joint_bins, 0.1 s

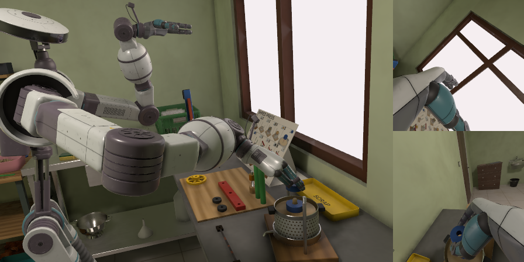R joints 75 70 -80 112 25 -92 160, 686 -525 201, 66 -11 -74, -17 -99 0, 28, tips 21 24 153, 22 90 155, 9 56 78. L joints 74 16 -16 134 17 -110 112, 610 95 721, 71 -68 -17, -69 -72 3, 119, tips 21 14 152, 30 -130 154, 6 -130 154. Torso joints 556. Base. Camera 109 -1245 631, 35 90 -26, 92 -38 -11

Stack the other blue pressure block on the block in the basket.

127 128 128 128 127 129 129 28 128 128 128 128 128 128 128 128 128 128 128 128 128 128 128 128 255 128 128 128 128 128 128 128 128 128 128 128 128 128
